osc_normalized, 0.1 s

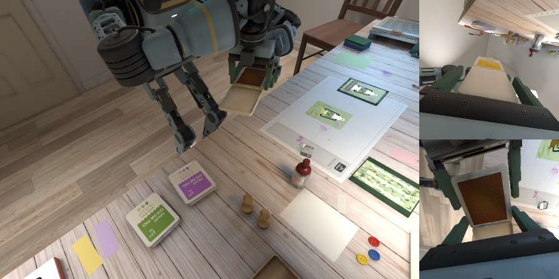R 498 -53 903, 0 -2 -100, 91 42 0, 93. L 480 -18 886, 41 -91 0, 91 41 1, 110. Camera 868 -485 1285, -55 39 -74, 65 75 -9

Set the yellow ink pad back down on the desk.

[0.013, -0.021, 0.003, 0.000, 0.000, 0.000, -0.49, -0.016, 0.028, -0.001, 0.000, 0.000, 0.000, -0.99]
